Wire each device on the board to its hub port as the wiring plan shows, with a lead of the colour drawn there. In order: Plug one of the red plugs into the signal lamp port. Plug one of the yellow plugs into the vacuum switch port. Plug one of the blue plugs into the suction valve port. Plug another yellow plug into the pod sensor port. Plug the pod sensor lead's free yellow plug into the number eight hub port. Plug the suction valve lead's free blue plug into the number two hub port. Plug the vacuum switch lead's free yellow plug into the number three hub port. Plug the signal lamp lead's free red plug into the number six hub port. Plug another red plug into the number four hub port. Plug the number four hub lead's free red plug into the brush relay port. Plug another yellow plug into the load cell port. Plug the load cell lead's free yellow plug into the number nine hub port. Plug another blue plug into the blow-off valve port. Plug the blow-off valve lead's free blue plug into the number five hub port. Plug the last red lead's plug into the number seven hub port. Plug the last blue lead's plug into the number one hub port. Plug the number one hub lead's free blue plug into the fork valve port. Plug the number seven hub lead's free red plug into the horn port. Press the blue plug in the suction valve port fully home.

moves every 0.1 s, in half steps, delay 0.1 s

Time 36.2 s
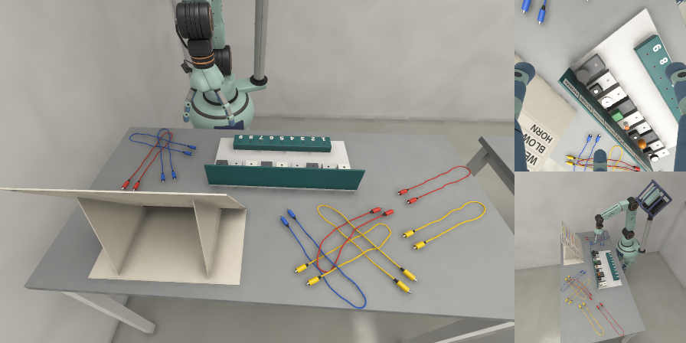C548 R460608407500600500594500534142t500418647i571541647m429541647e457516488

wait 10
B500501500
B501504499
B502507497
B503511495
B504515494
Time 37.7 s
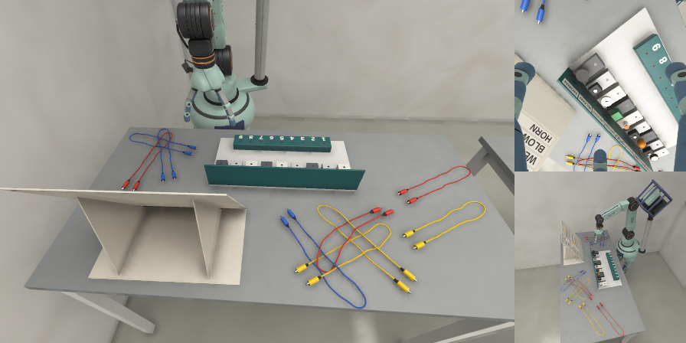C548 R461608407500600500594499534142t500418647i571541647m429541647e459516488

B505518493
B506521492
B506524491
B507527490
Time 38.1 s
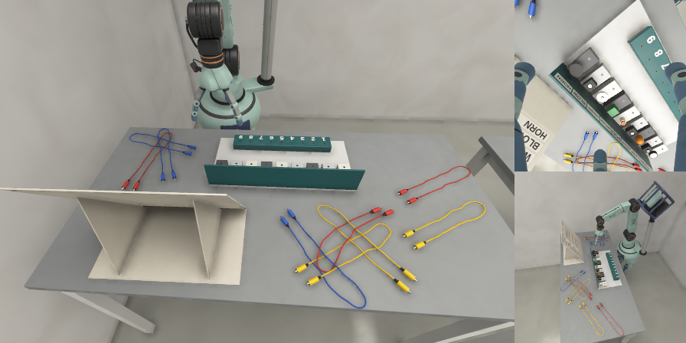C548 R468608408500600500595499532142t500418647i571541647m429541647e467516489

B508530489
B508532488
B509534487
B509535487
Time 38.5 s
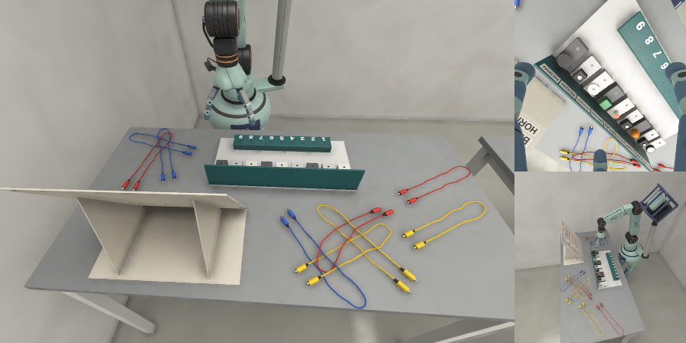C548 R478608408500600500596499528142t500418647i571541647m429541647e480516490

B510537486
B510537486
B511539485
B511539485
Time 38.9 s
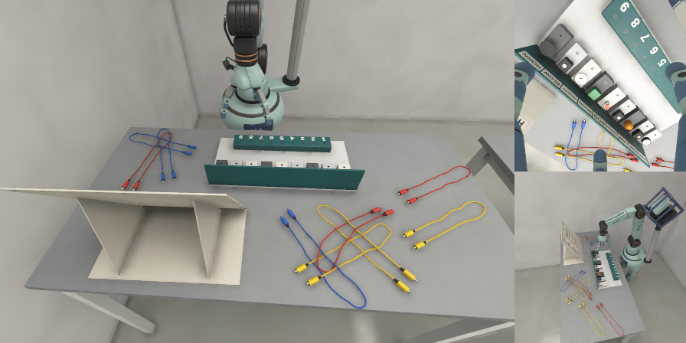C548 R491608409501600500597499524142t500418647i571541647m429541647e496516490

B511539485
B510539485
B510538486
B510536486
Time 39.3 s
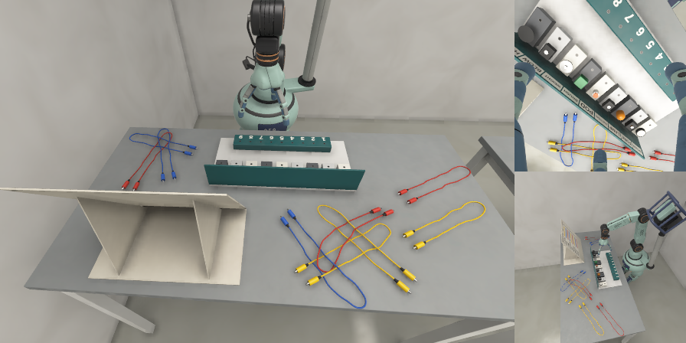C548 R504608409500600500598499520142t500418647i571541647m429541647e513516489

B509534487
B509533487
B508532488
B508529489
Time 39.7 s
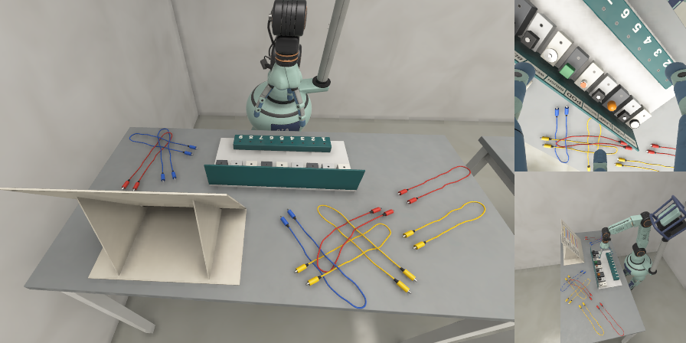C548 R518608408501600500599499516142t500418647i571541647m429541647e532516488

B507526490
B506523491
B505520492
B504517494
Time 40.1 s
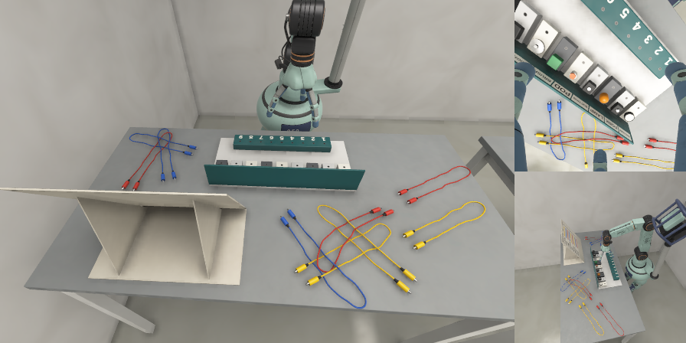C548 R527608407500600500599500513142t500418647i571541647m429541647e542516487

B504514495
B503510496
B502506497
hold
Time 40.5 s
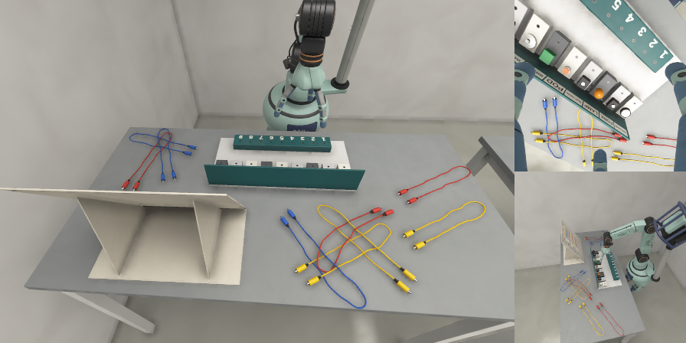C548 R531608406500600500599500511142t500418647i571541647m429541647e547516486

hold
hold
R505492479503508497500t500511500i491495500m509495500
R512486456504516493500t500512500i490494500m510494500
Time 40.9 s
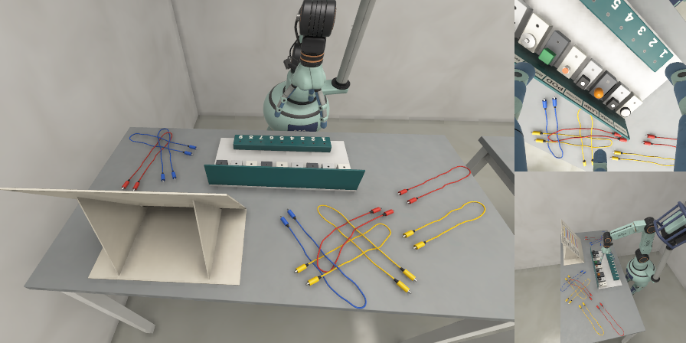C548 R531608406500600500599500511142t500418647i571541647m429541647e547516486

R524492434507524487500t500511499i491495499m509495499
R535500420510532484500t500507499i491495499m509495499
R547512412510536482500t500506500i490495500m510495500
R558522409511538480500t500505500i489494500m511494500
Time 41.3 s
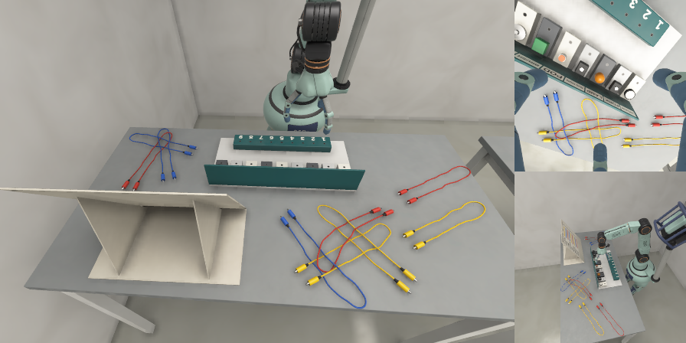C548 R536606394509599505599491494119t500432646i558534647m442534647e545519472

R561532412511540480500t500506500i489494500m511494500
R564540416509540479500t500507500i490494500m510494500
R566548421509540479500t500508500i490494500m510494500
R568552427509540479500t500508500i490494496m510494496
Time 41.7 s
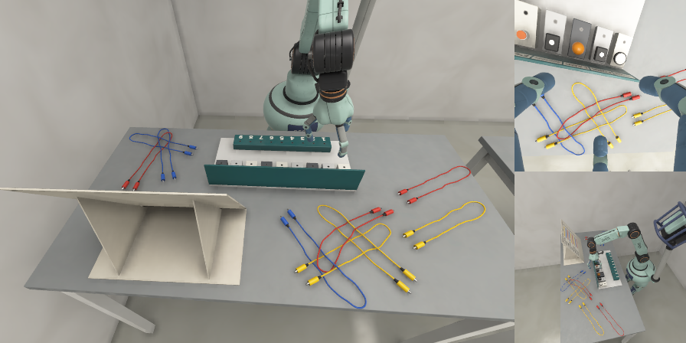C548 R550612374525597509591480464094t500440646i545527647m455526647e543527451

R569560432509540479500t500509500i490494492m510494492
R570566438509540479500t500509500i488493487m512493487
R570572446509540479500t500510498i490494490m510494490
R570578453509540479500t500512492i490494494m510494494
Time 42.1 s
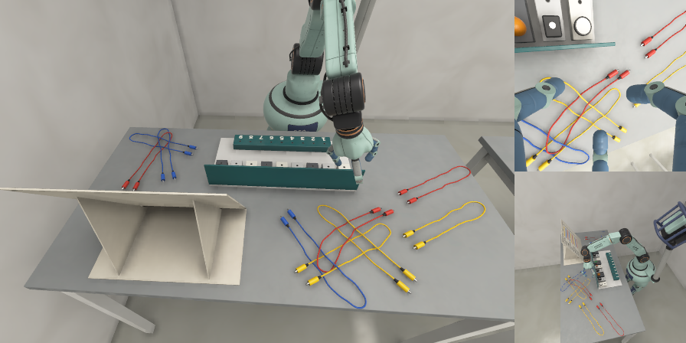C548 R565624359540591507573473437065t500451647i531518639m469518639e544538436

R568582462509538479500t500512489i491495498m509495498
R566586472508538481500t500512489i495497499m505497499
R561588483508534483500t500510494i496498500m504497500
R550582495505528487500t500508497
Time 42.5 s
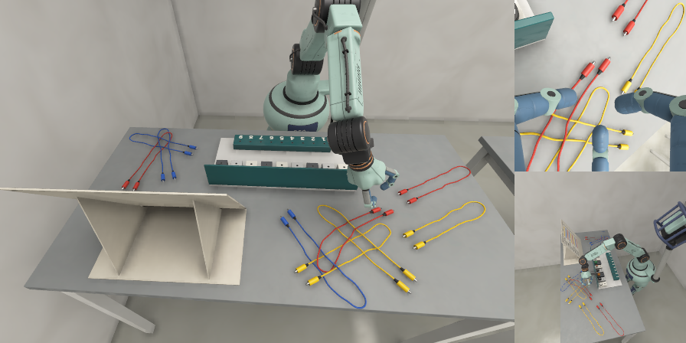C548 R581642351554584501548470418038t500467636i521512633m479512633e546548426

R536568506502518492500t500506499i498499500m502499500
R524554514501510496500t500505500
R510528510t500504500
R503510505t500504499i498499499m502499499
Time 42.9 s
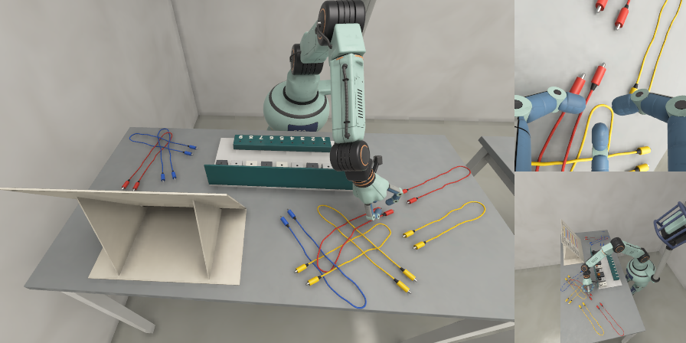C548 R589656351559581496534471411029t500476633i519511633m481511633e549554422

R500500500498500500500t500504498i495497497m505497497
Rt500501500i501500500m499500500
Ri502501501m498501501
R506502499
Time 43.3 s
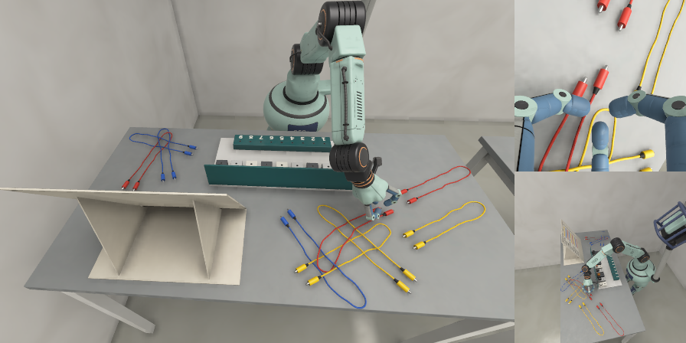C548 R590658351559580495533470411022t500480632i516509631m484509631e549554422

R539516499500494500500
R570530500500490500500
R559538501
R530538503500498500500
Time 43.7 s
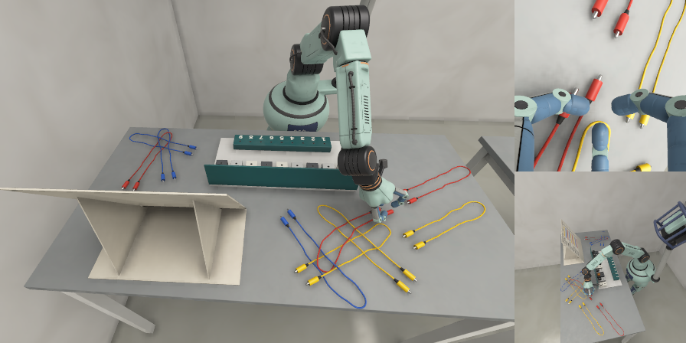C548 R597661351559580498537470412026t500479633i519511633m481510633e553557420

R509528504
R503518503500496500500
R500510502500478500500
R498504501500456500500
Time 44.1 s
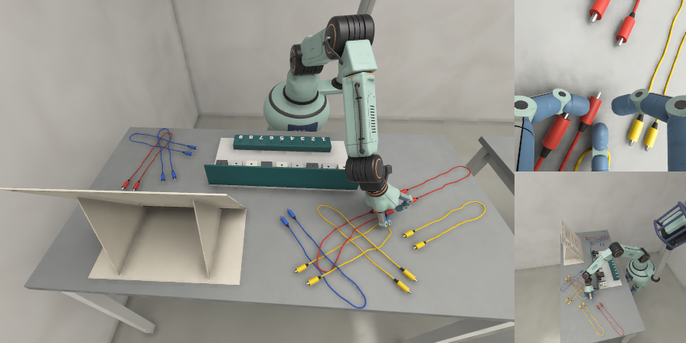C548 R602667352559581499539471413027t500479633i519511633m481510633e555561418

R496502501500446500500
R496504501500448500500
R498508501500468500500
R500512502
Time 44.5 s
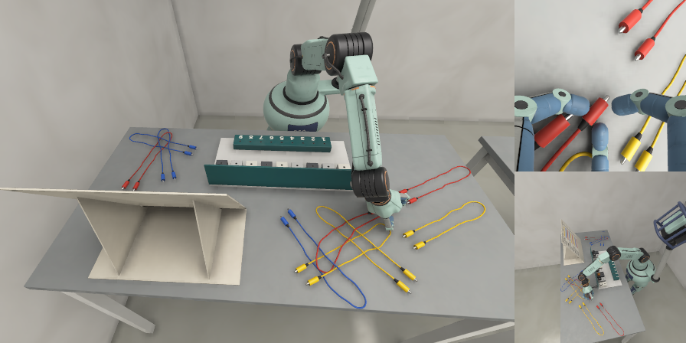C548 R601668353556581520567470432027t500479633i519511633m481510633e556571413

R500510500500498500500t500499500
R500510500t500498501
R500510500500500498500
Rt500497502
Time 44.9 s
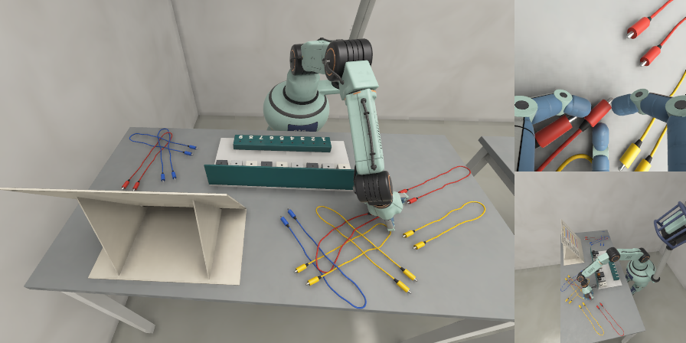C548 R601668353554581523571471435025t500481631i519511633m482511632e556573412

Rt500503501i496498500m504497500
Rt500504501
Ri496497500m504497500
R502508499t500503501i496497500m504497500
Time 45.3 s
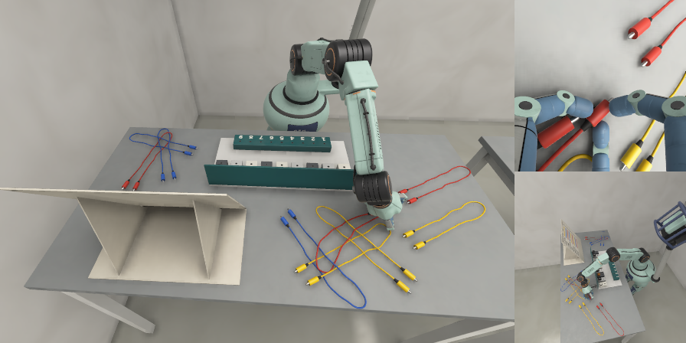C548 R600669354554581523571471435019t500484632i516509633m485509632e556573412

Rt500503501i496497500m504497500
Rt500498501i495498500m499499500
Rt500500499i498499499m501498499
Rt500503498i495497497m505497497
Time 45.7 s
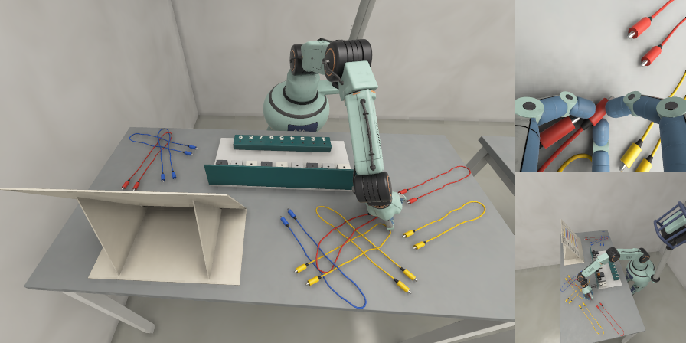C548 R600668353555581523571471435014t500485633i513507633m487508633e556573412

Rm505497497
R502506500
R502500499
R502492499t500504498m505496496
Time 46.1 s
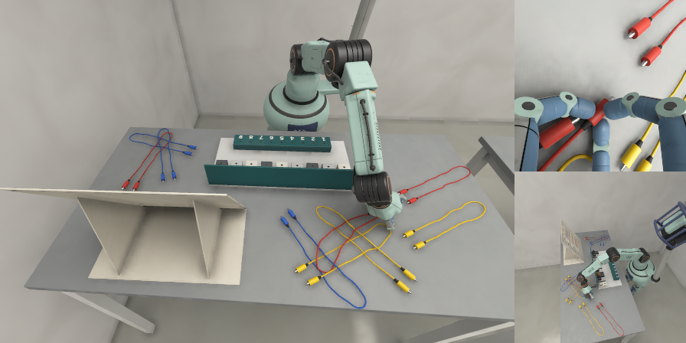C548 R600668353555580523571471436012t500485632i511506631m488508633e556573412

R502478500t500504497m506495495
R500466500t500505497m506494495
R500456500
R500454500
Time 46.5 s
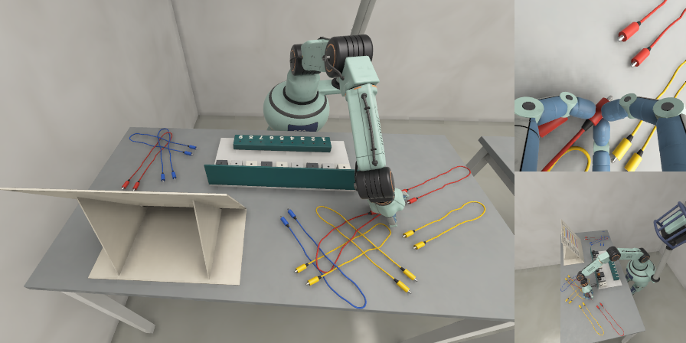C548 R601663353555580523570470435010t500486632i509505630m488509633e556571413

R500472500
R500492500
hold
hold
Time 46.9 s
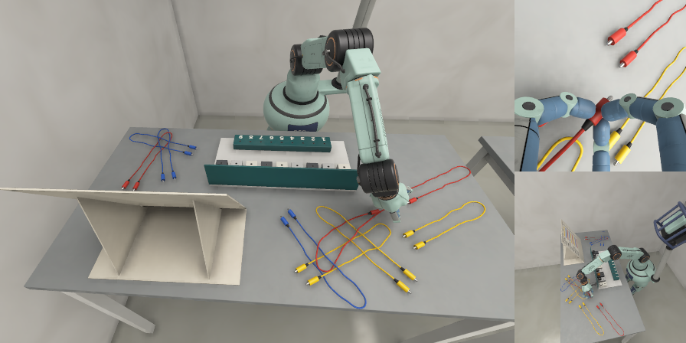C548 R601658353555580523570470435010t500486632i509505630m488509633e556567415

Ri505503502m506493495
Ri502501503
Ri497499501
Ri497499501
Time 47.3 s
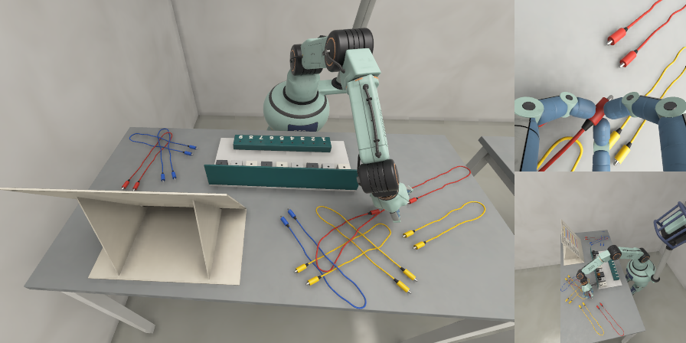C548 R601658353555580523570470435012t500486632i512506632m488508632e556567415

Ri497499501
Ri497499501
hold
hold
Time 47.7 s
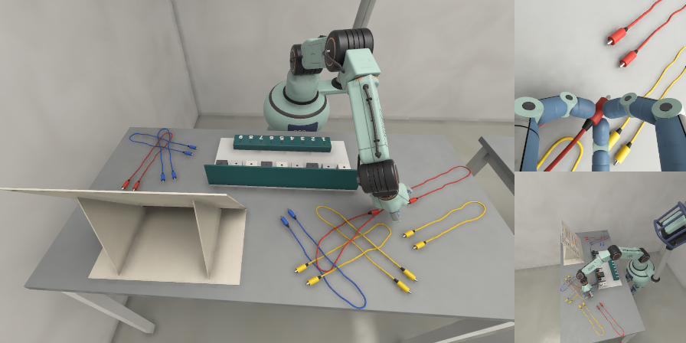C548 R601658353555580523570470435011t500486633i510506634m488508633e556567415

hold
R498474501499500504500i501500503
R494448507496500507500
R484426517494500515500
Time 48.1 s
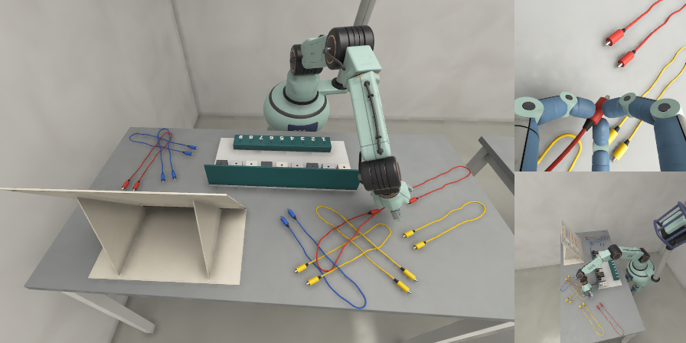C548 R600655353554581522571471435011t500485633i510506636m488508633e556566415

R471414526491500522500i501500503
R458412540489500528500i501501503
R445418553488500534500i502501503
R435430561485500538500
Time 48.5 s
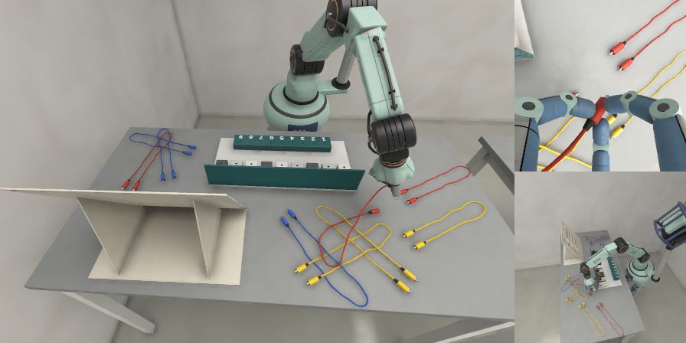C548 R591636362536592514575480437013t500485633i513507640m488508633e555544431

R427444565485500540500
R425456569486500542500i501501501
R422466570486500542500i502502501
R420480570484500542500i502503501
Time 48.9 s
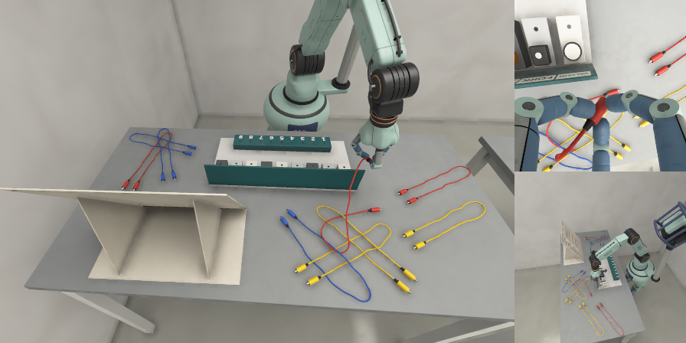C548 R576627374512599504578493438014t500486632i514507641m488508633e554531446

R418492569484500542500
R421508568486500542500
R422526564486500542500i499499500
R430548556487502540500
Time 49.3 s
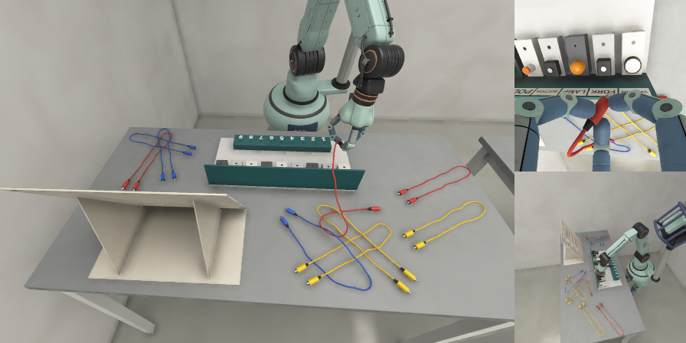C548 R558627388483598492578509438015t500486632i516510642m489508632e551522464

R438566545488502534500
R456580529490500524500
R470584514494500517500
R485576503498500510500
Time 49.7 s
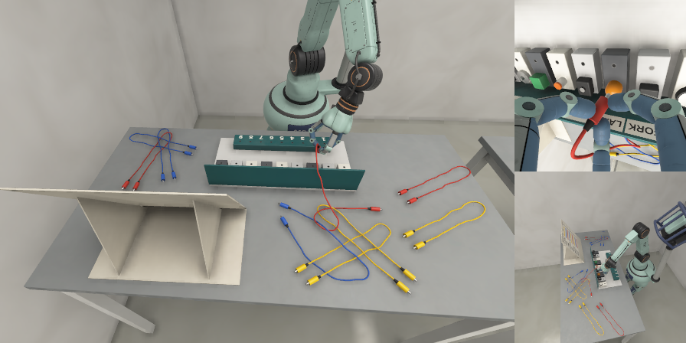C548 R545641396462591484574520436015t500486632i515509642m489508632e552521465

R494558499
R498532500
hold
hold
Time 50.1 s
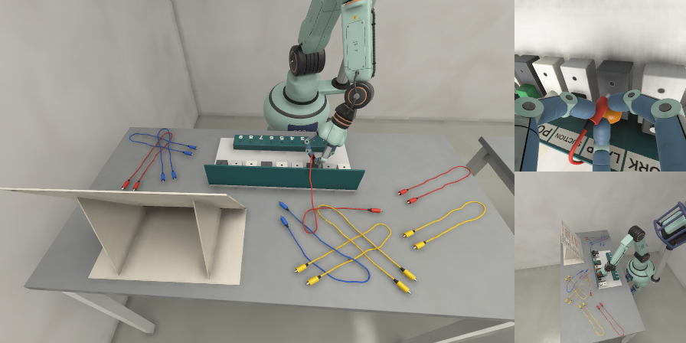C548 R544651396459590484574522436015t500486632i515509642m489508632e554525456

R500500500
R498502500498500500500
R495508503486504499500
R492516508476506497500
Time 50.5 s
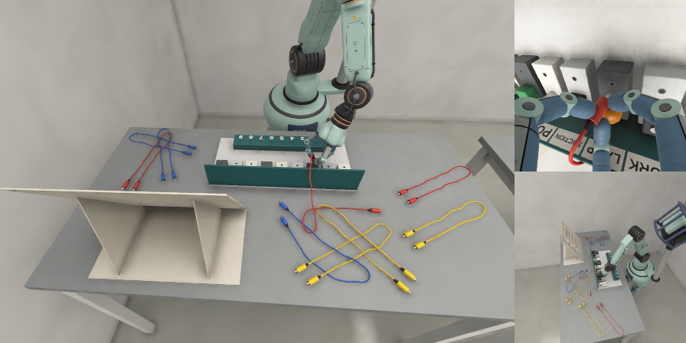C548 R543652396459589481573519434015t500486632i515509642m489508632e554525456

R496516507482504496500
R499514504492502498500
R502512500
R504510501500500498500
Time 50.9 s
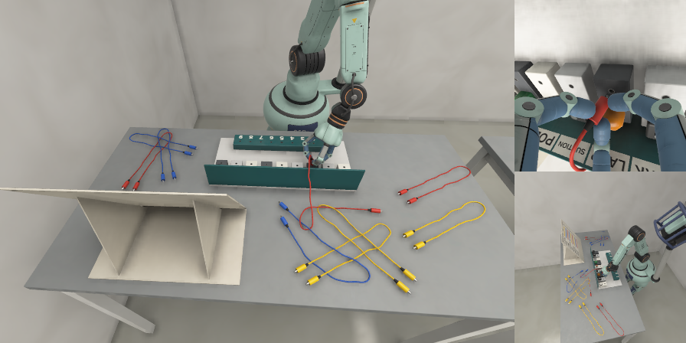C548 R543655397460588474572512431015t500486632i515509642m489508632e554525456

R505506503503500495500
R509502504505500489500
R509500504506500483500
R508500502509500479500
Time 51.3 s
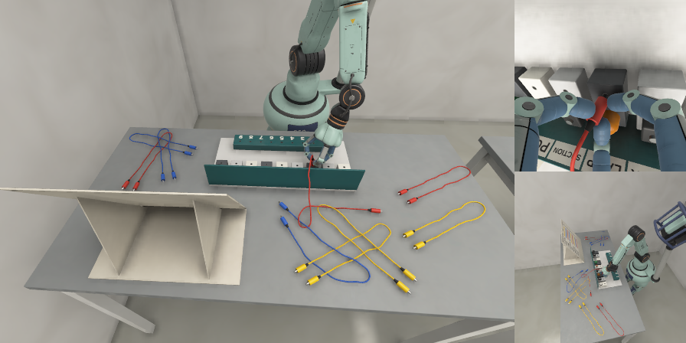C548 R544656397465591476573510432015t500485632i515509642m489508632e554525456

R504500501509500478500
R500500500507500479500
R500500498505500487500
hold
